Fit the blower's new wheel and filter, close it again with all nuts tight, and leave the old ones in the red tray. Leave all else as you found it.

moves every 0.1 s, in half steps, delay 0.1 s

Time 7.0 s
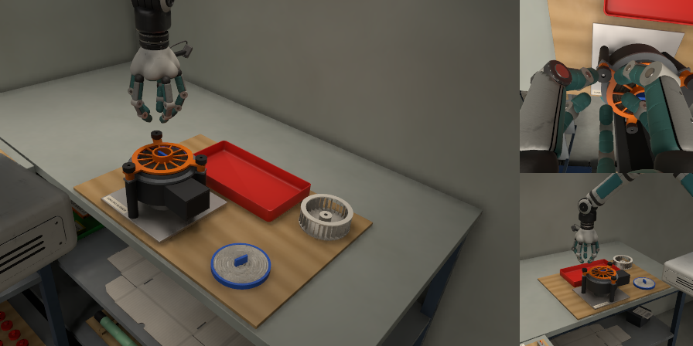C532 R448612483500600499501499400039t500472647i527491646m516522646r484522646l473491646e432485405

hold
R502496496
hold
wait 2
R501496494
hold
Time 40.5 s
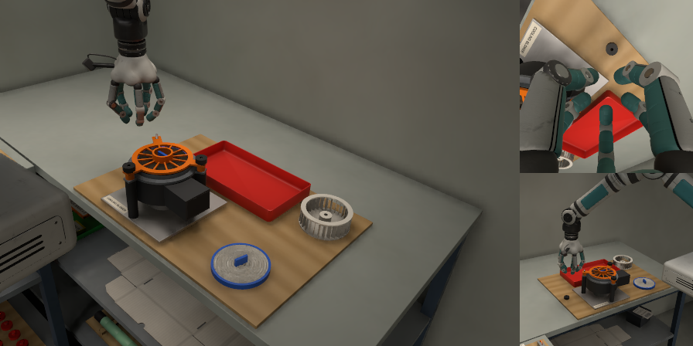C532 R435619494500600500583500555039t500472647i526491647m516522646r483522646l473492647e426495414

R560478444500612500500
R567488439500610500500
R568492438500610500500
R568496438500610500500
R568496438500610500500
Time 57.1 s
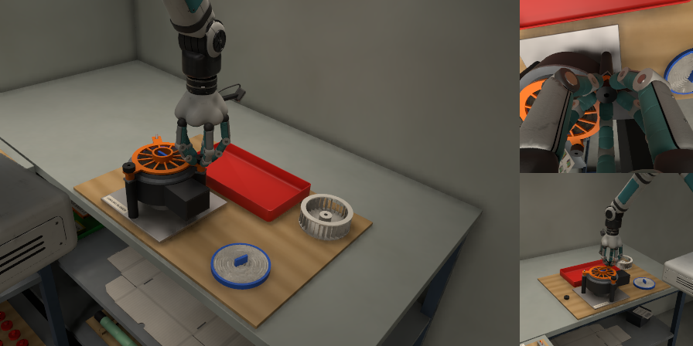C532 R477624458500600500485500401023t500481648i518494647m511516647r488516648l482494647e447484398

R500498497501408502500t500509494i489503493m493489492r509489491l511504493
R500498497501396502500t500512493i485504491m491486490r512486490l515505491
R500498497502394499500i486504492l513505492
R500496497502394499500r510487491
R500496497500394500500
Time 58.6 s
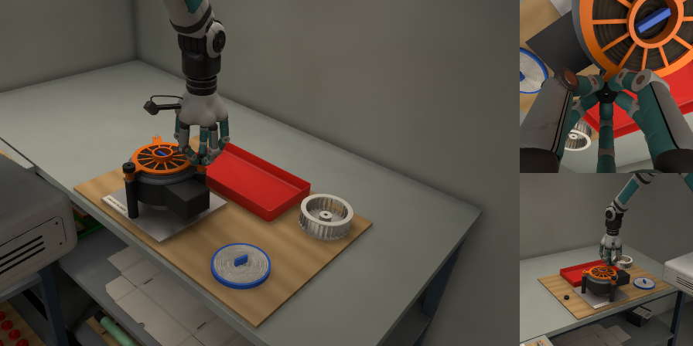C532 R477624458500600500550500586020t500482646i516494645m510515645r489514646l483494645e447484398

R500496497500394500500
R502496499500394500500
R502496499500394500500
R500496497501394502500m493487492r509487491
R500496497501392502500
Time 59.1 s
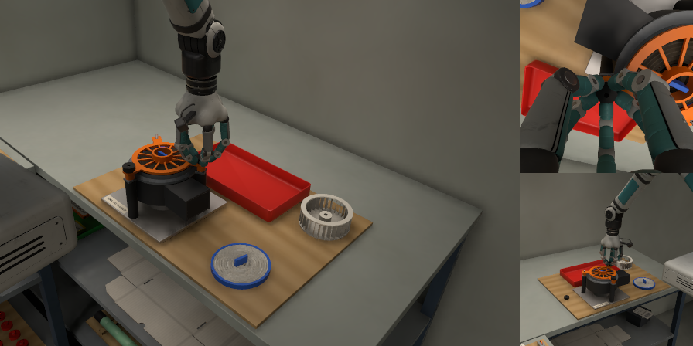C532 R477624458500600499455501589020t500482646i517494645m510515645r490515646l484494645e447484398

R500496497500392500500
R499496498500394500500
R500496497500394500500
R500496497500394500500
R500496497500394500500
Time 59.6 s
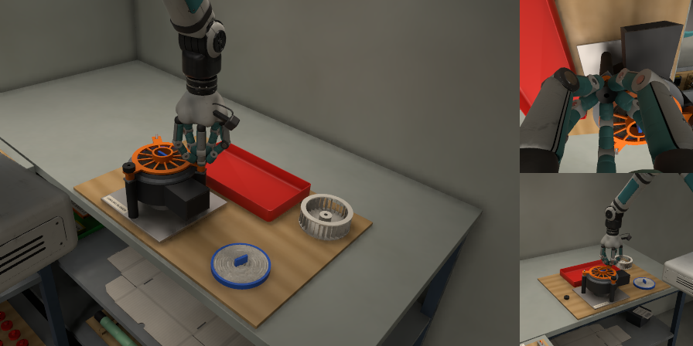C532 R477624458500600500401500511020t500482646i517494645m511515645r489514646l484494645e447484398

R500496497500394500500m494486492l511506493
R500494497501392502500
R500496497501412502500
R500496497500456500500
R500496497502488499500
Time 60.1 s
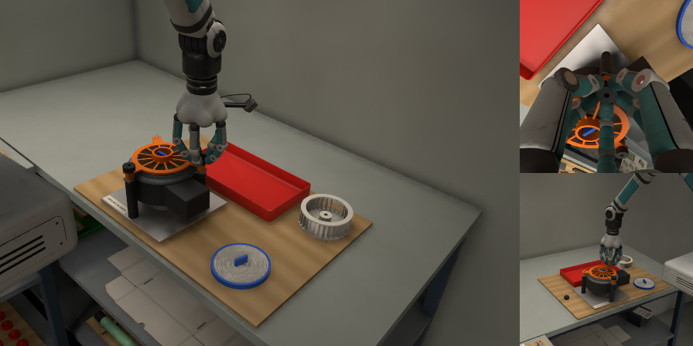C532 R477624458500600500433500426020t500482646i516494645m511514646r490515646l483495645e447484398

Rr508486492l512504494
hold
Rt500507497i493503496m496492496r504492496l507502497
Rt500501500i499500500m500499500r501499500l501500500
R500496497500502500500t500499500i501500500m500501500r500500499l500500499
Rm500500499r500500499l499500499
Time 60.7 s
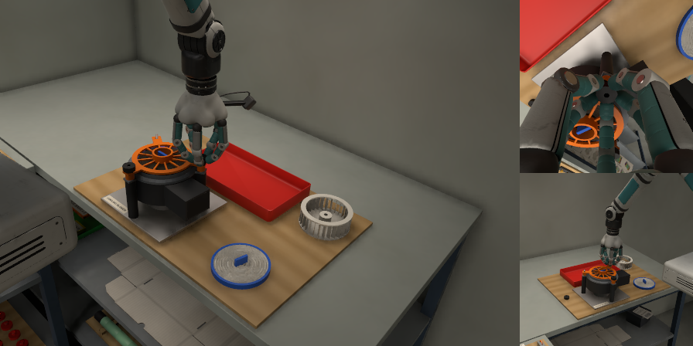C532 R477624458500600500437500422022t500481647i517494646m512515646r489515647l483495646e446483398

R500498497500520500500t500499499i500500499m500500499r500500499l499500499
R500498497500560500500i501500499m501501499r500501499
R500496497500592500500t500496500i504499500m502503500r498503500l497499500
R500498497500604500500t500497500i504499500r497503500
R500498497500604500500m501501500r498502500
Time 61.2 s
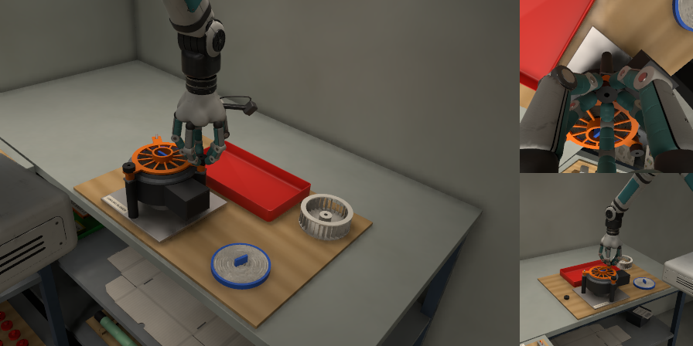C532 R477623458500600500408500462028t500478646i520492646m513517646r488518646l480494645e446483398

R500498497500604500500t500499500m501501500l498499500
R500498497500604500500i501500501m501501501r499501501l498499501
R500498497500604500500t500499501m501502501l498499501
R502498496500604500500
R502498496500604500500t500499500i501500500
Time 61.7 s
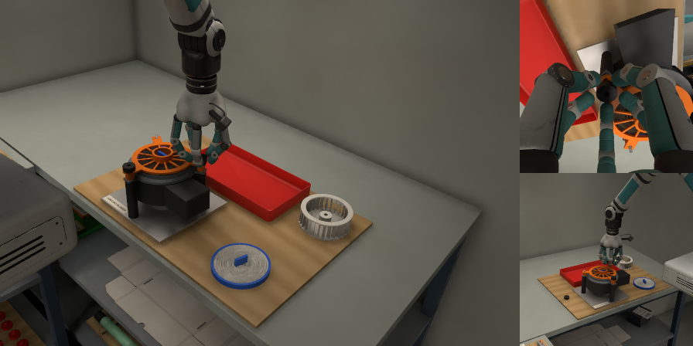C532 R477623458500600500412501547032t500476646i523492646m515519646r486520647l478493646e446484398

R500498497502606499500
R500498497502606499500
R499498496501604502500
R500498497501604502500
R500498497500604500500
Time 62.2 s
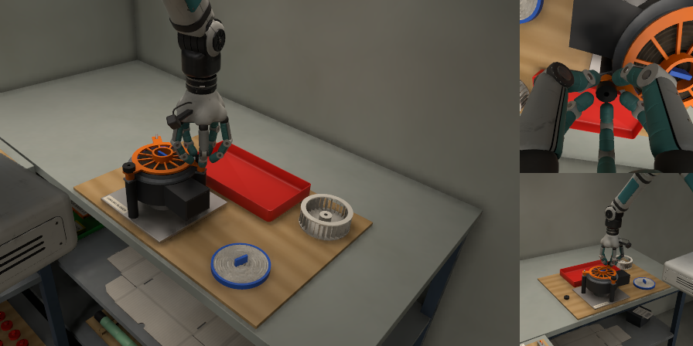C532 R477623458500600500490500599034t500475646i524492646m515520647r486521647l477493646e447483398

R500498497500604500500
R500498497500604500500
R502498496500604500500
R502498496500604500500
R500498497500604500500
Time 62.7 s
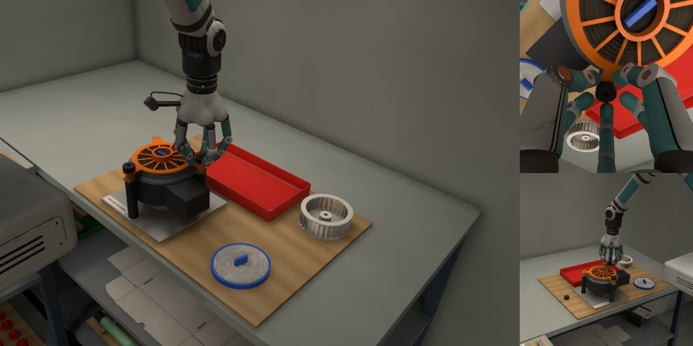C532 R477623458500600499576500564034t500475646i524492646m515520647r486521647l477493646e447484398

R500498497502604499500
R500498497502604499500
R500498497501604502500
R500498497501604502500
R500498497500604500500
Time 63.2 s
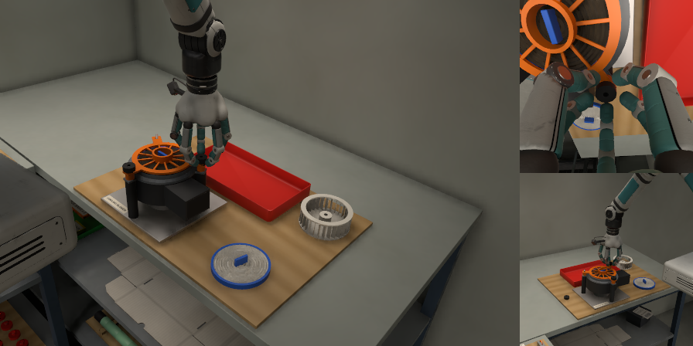C532 R477623458500600500596500473034t500475646i524492646m515520647r486521647l477493646e447484398

R500498497500604500500
R500498497500604500500
R502498496500604500500
R502498496500604500500
R500498497500606500500
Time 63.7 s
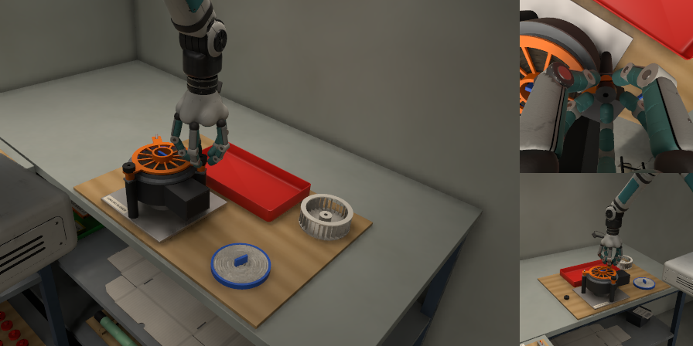C532 R477623458499600500532500405034t500475646i524492646m515520647r486521647l477493646e447484398

R500498497500582500500
R500498497500540500500
hold
hold
Rt500501500i499501500m499499500r501498499l501500500
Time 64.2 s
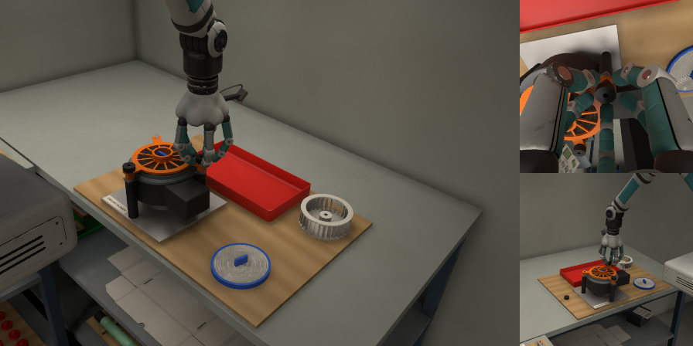C532 R477623458499600500475500403034t500475646i524492646m515520647r486521647l477493646e447484398

R500498497502498499500t500505500i496502500m497496500r503495499l504501500
Rr503495500
R500498497500496500500t500505500i495502500m497496500l504501500
R500498497500482500500t500505500i495501500m497496500r503496500l504501500
R500498497500464500500i495501500r500499500l499500500
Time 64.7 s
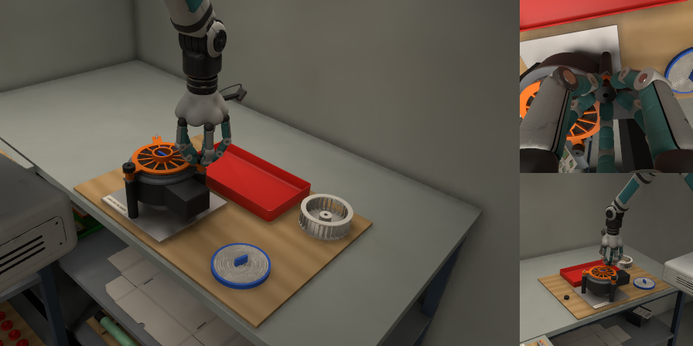C532 R477623458500600500481500402023t500481647i519494647m511515647r488516647l481493647e447483398

R500498497500436500500t500502499i496501498m497496498r504495497l504502498
R500498497500410500500t500505496i492502495m495493495r507491494l509504495
R500498497500396500500t500508495i490503493m493490493r510489492l513504493
R500498497500394500500t500509495i488504493m493490493r510488492l513504493
R500496497500394500500t500510494i487504492m492490492r510488491l514505492
